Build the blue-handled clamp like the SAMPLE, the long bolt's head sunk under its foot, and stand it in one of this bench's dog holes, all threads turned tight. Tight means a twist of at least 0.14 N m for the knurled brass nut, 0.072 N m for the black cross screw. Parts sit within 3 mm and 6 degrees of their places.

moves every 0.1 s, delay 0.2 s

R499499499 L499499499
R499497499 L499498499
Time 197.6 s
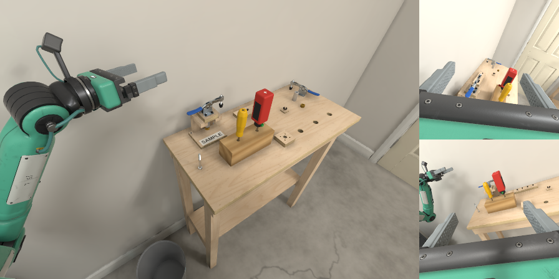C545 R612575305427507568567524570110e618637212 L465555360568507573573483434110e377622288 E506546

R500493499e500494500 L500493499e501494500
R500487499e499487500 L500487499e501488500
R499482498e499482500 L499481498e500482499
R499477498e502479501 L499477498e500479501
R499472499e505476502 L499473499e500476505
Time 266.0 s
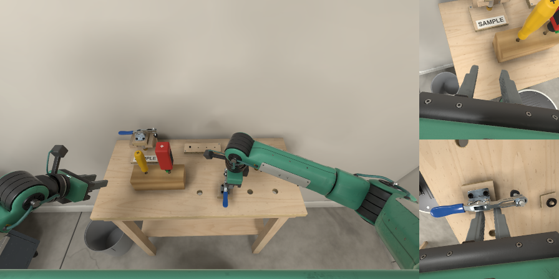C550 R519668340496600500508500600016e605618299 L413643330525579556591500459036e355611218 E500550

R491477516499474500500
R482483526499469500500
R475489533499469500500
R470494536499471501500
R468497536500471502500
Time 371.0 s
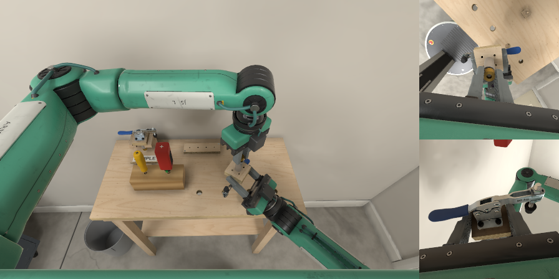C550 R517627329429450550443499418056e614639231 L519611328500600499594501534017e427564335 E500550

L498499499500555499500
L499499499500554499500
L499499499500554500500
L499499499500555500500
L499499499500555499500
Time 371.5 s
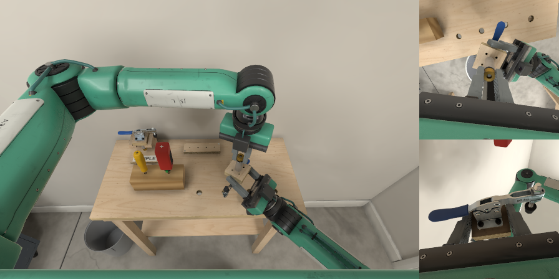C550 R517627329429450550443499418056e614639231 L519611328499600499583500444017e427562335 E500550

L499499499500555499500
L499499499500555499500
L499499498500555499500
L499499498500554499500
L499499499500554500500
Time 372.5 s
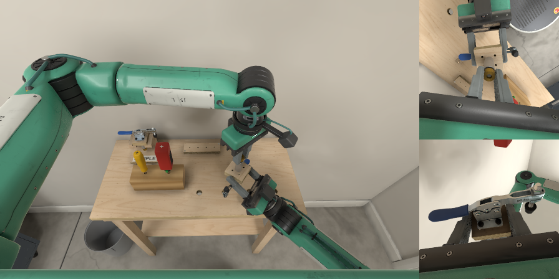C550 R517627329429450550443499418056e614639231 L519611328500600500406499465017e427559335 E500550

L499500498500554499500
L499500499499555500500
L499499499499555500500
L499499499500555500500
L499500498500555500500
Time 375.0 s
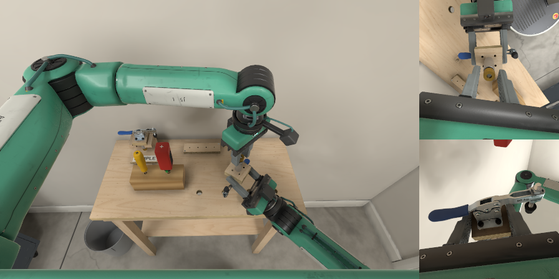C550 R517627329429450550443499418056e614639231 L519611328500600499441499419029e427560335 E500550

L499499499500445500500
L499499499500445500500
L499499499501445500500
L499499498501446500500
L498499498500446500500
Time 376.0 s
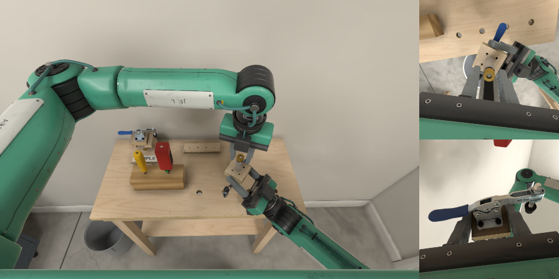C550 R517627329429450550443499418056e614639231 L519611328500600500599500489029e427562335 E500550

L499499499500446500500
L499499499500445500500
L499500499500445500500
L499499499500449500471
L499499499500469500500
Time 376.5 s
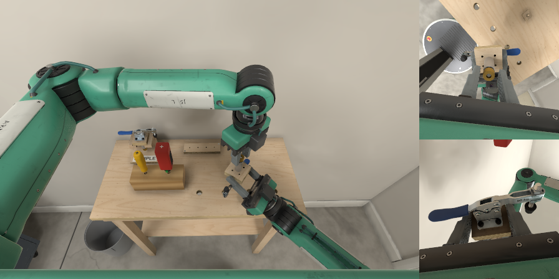C550 R517627329429450550443499418056e614639231 L519611328500600499560500580029e427564335 E500550

L499499499500489501500
hold
hold
hold
L498499498500524499500
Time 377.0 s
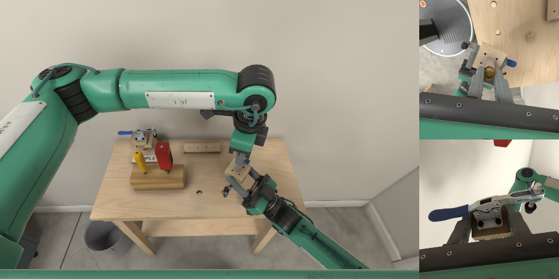C550 R517627329429450550443499418056e614639231 L519611328499600499535501594017e427564335 E500550

L498499498500547499500
L498499499500554500500
L499499499500554500500
L499500499500554500500
L499500499500555500500
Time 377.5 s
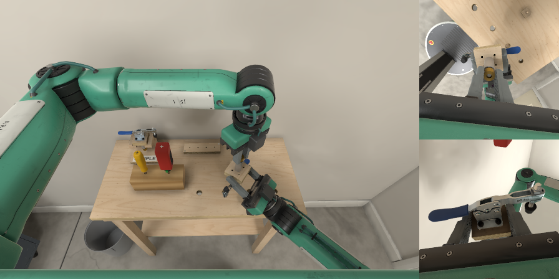C550 R517627329429450550443499418056e614639231 L519611328500600499590500543017e427563335 E500550

L499499499500555500500
L499499499500555500500
L499499499500554499500
L499499499500554499500
L498499499500555499500
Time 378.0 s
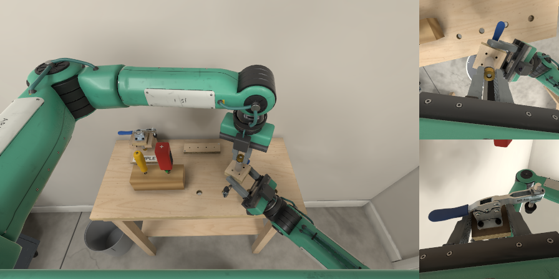C550 R517627329429450550443499418056e614639231 L519611328499600499583500444017e427561335 E500550

L499499499500555499500
L499499499500555500500
L499500499500555500500
L499500499500555499500
L499499498500554499500
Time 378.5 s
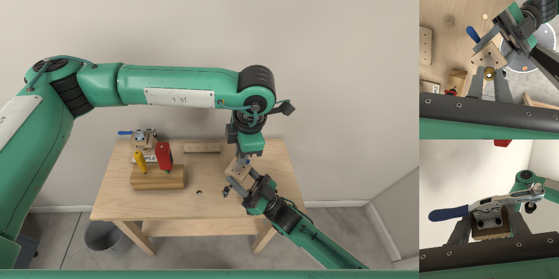C550 R517627329429450550443499418056e614639231 L519611328499600499483499401017e427560335 E500550

L499499498500554499500
L499499499500555500500
L499499499500555500500
L499499499499555500500
L499500499499555500500
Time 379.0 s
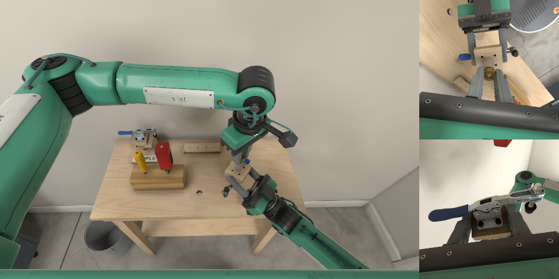C550 R517627329429450550443499418056e614639231 L519611328500600500411500455017e427559335 E500550

L499500498500554499500
L499499498500554499500
L499499498499555500500
L499499499499555500500
L499500499500555500500
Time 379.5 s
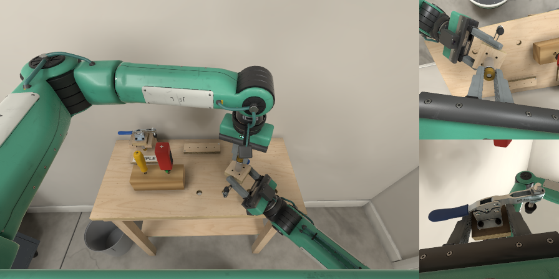C550 R517627329429450550443499418056e614639231 L519611328500600500416500555017e427558335 E500550

L499500498500554500500
L499499498500551500512
L498499498500532500500
L498499499500511500500
hold
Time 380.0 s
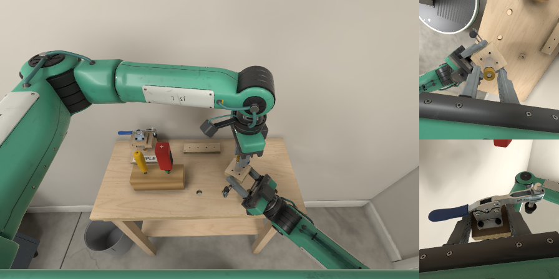C550 R517627329429450550443499418056e614639231 L519612328500600500490500600029e427558335 E500550

L499499499500496500500
L499499499500476500500
L499499499500456500500
L499499498500447500500
L499499498501445500500
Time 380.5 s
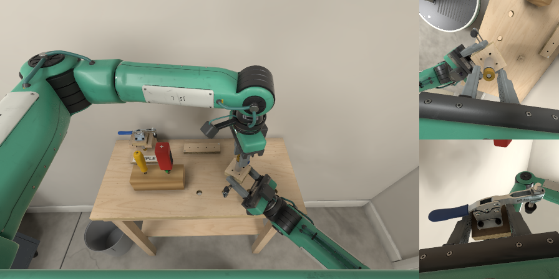C550 R517627329429450550443499418056e614639231 L519612328500600499458501591029e427558335 E500550

L499498499501445500500
L499498499500446500500
L499499499500446500500
L499499499500445500500
L499499499501445500500
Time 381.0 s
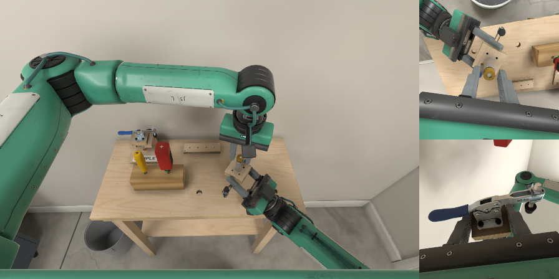C550 R517627329429450550443499418056e614639231 L519611328500600500401500510029e427559335 E500550

L498499499501446500500
L499499498500446500500
L499499498500445500500
L499500499501445500500
L499500499501445500500
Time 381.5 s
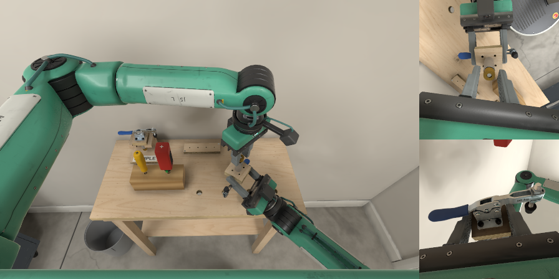C550 R517627329429450550443499418056e614639231 L519611328500600499441499419029e427559335 E500550

L499499499501446500500
L499499499500446500500
L499499498500445500500
L498499499501445500500
L499499499501446500500
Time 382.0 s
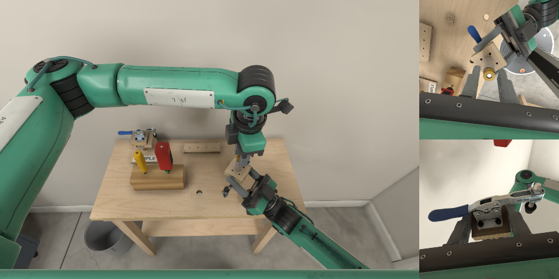C550 R517627329429450550443499418056e614639231 L519611328500600499550500413029e427561335 E500550

L499499499501445500500
L499499498500445500500
L499499498500446500500
L499499499501446500500e501500500
L499499499501445500500
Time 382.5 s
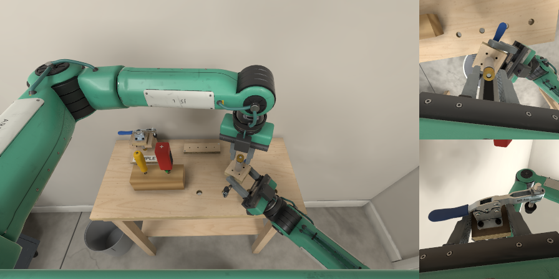C550 R517627329429450550443499418056e614639231 L519611328500600499599500488029e427562335 E500550

L499499498500445500500
L498499499500445500500
L498499499500445500500
L499499499500450500471
L499500498500469500500
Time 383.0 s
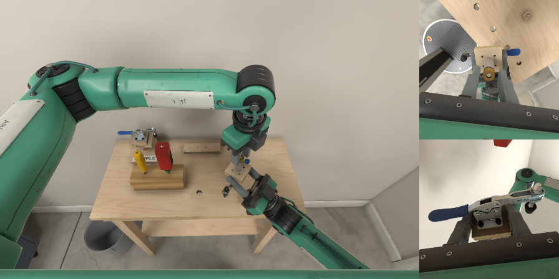C550 R517627329429450550443499418056e614639231 L519611328500600499560500580029e427563335 E500550

L499499498500489500500
L499499499
hold
hold
L499499499500523500500
L499499499500546500500
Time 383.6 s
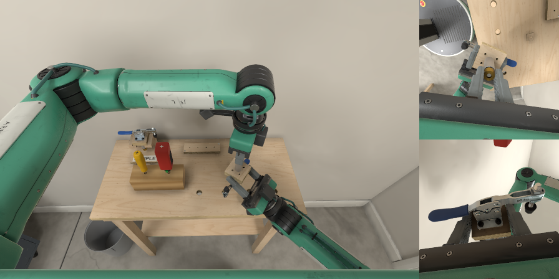C550 R517627329429450550443499418056e614639231 L519611328500600499535501594017e427564335 E500550

L499500498500554500500
L499500498500555500500
L499499498500555499500
L498499499500554499500
L498500499500554500500
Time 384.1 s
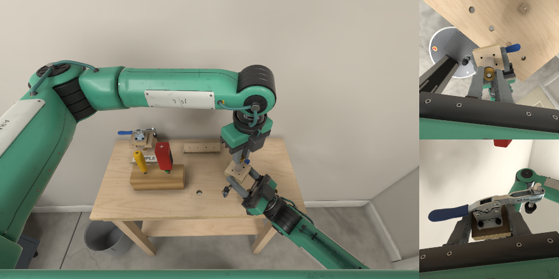C550 R517627329429450550443499418056e614639231 L519611328500600500597500524017e427562335 E500550

L499500499500555500500
L499499499500555500500
L499499499500554500500
L499500499500555500500
L499500499500555500500
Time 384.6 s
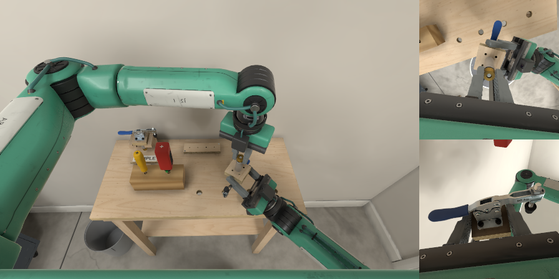C550 R517627329429450550443499418056e614639231 L519611328500600500577500436017e427561335 E500550

L499500499500555500500
L499500499500555500500
L499500499500554500500
L498500499500554500500
L498500499499555500500
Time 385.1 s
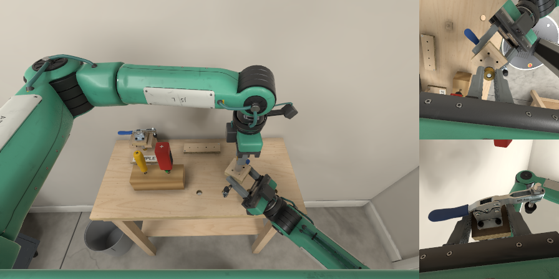C550 R517627329429450550443499418056e614639231 L519611328499600500483500401017e427559335 E500550

L499500499499555500500
L499500499500555500500
L499500498500555500500
L499500498500554500500
L498500499500554500500
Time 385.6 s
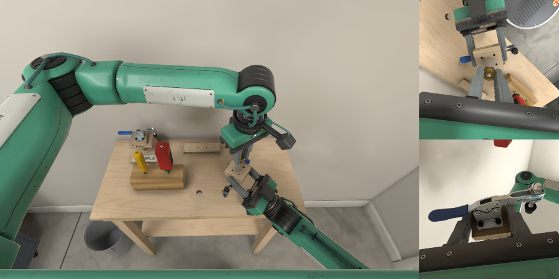C550 R517627329429450550443499418056e614639231 L519611328500600500406500465017e427558335 E500550

L498500499499555500500
L499500499499555500500
L499500499500555500500
L499500498500555500500
L499500498500554500500
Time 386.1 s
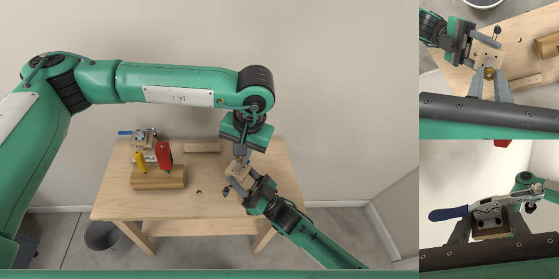C550 R517627329429450550443499418056e614639231 L519611328500600499422500563017e427558335 E500550

L499500499500551500512
L499500499500532500500
hold
hold
L499499498500496500500
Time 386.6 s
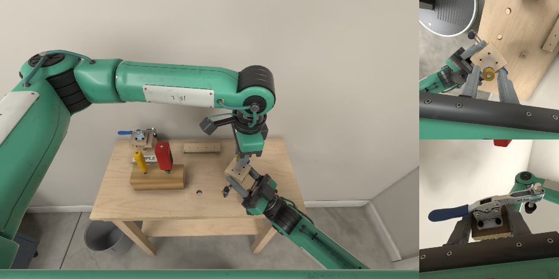C550 R517627329429450550443499418056e614639231 L519611328500600500491500600029e427557335 E500550

L498499498500477500500
L498499499500456500500
L499499499501447500500
L499498499501446500500
L499498499500446500500
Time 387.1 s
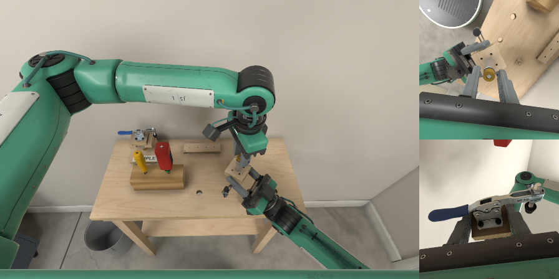C550 R517627329429450550443499418056e614639231 L519612328500600499449500586029e427558335 E500550

L499499499500445500500
L499499499501445500500
L499499498501445500500
L499499498500445500500
L499499499500446500500
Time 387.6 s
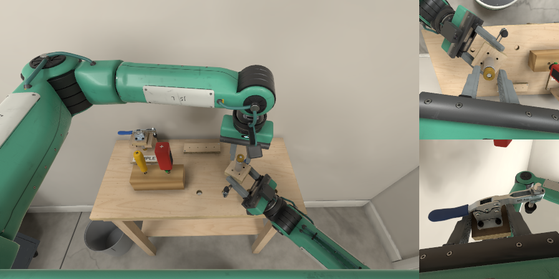C550 R517627329429450550443499418056e614639231 L519611328500600500401500489029e427558335 E500550

L498499499501446500500
L498499499501445500500
L499499499501445500500
L499499499501445500500
L499499498500446500500
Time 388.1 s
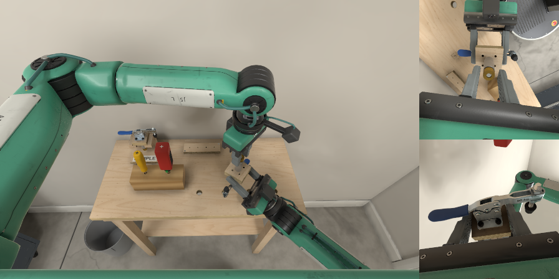C550 R517627329429450550443499418056e614639231 L519611328500600500450500413029e427559335 E500550

L499499498500446500500
L499500499501445500500
L499500499501445500500
L499499499501445500500
L499499499501445500500
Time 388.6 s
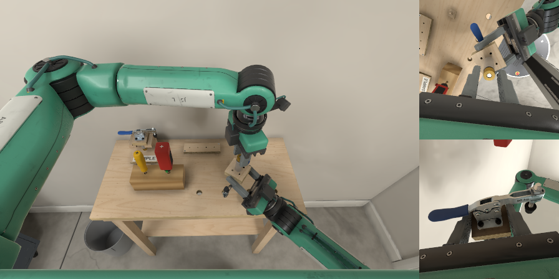C550 R517627329429450550443499418056e614639231 L519611328499600500550500413029e427561335 E500550

L499499498500446500500
L499499498500446500500
L498499499501445500500e499499500
L499499499501449500471
L499499499500469500500
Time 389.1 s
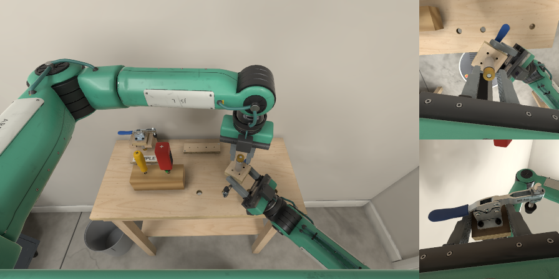C550 R517627329429450550443499418056e614639231 L519611328500600500600500510029e427562335 E500550

L499499499500489500500
hold
hold
hold
L499499498500524500500
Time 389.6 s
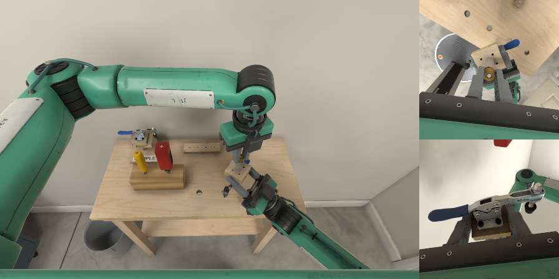C550 R517627329429450550443499418056e614639231 L519611328500600500593500537017e427562335 E500550

L499499498500547500500
L499499499500554500500
L499499499499554500500
L499499499499555500500
L499499498500555499500
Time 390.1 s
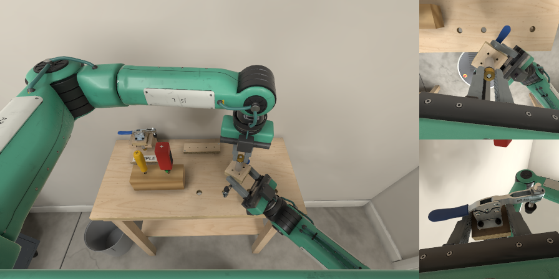C550 R517627329429450550443499418056e614639231 L519611328499600500593501463017e427560335 E500550

L499499498500554499500
L498499499499554500500
L499499499499555500500
L499499499500555500500
L499499499500555500500
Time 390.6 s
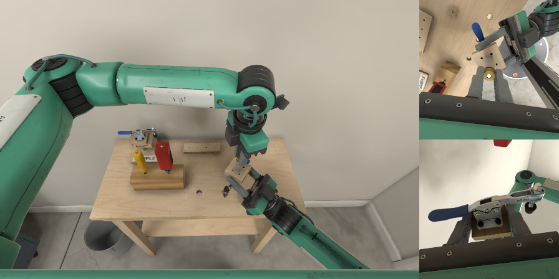C550 R517627329429450550443499418056e614639231 L519611328500600500515500401017e427559335 E500550

L499499499500555500500
L498499499500555500500
L498499499500555500500
L498499499499554500500
L499499499500554500500
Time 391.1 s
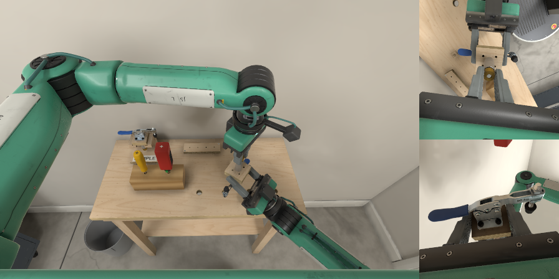C550 R517627329429450550443499418056e614639231 L519611328500600500422500438017e427558335 E500550

L499499498500555500500
L499499498500555500500
L499499499500555500500
L499499499500555500500
L499499499500555500500
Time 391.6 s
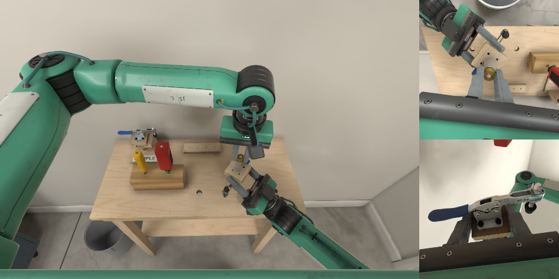C550 R517627329429450550443499418056e614639231 L519611328500600500407500536017e427558335 E500550

L499499499500555500500
R498498499500498500500 L499499498500555500500
L499499498500552500500
R499499499 L499499498500533500500
L499499499500512500500
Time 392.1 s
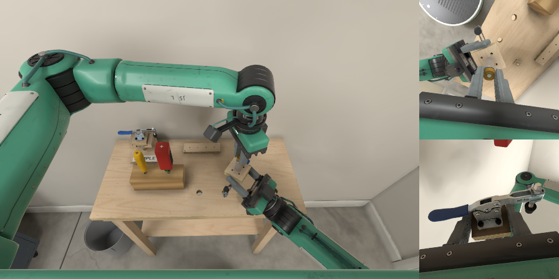C550 R517627329429450549443499418056e614639231 L519611328500600500487500599018e427557335 E500550

hold
hold
L499499498500501500517
hold
hold
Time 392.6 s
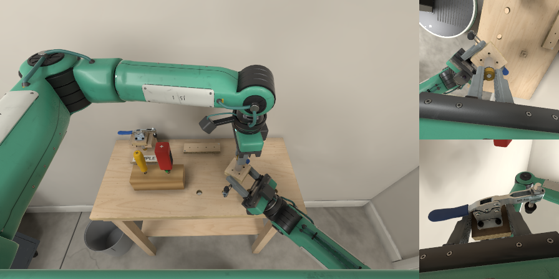C550 R517627329429450549443499418056e614639232 L519611328500600500491500600019e427557335 E500550

hold
R499498499501500499500 L499498499
R498498499505499497500 L499494499
R497498499512498493500 L498490499500498500500
R496499500521497487500 L497484500501492499500
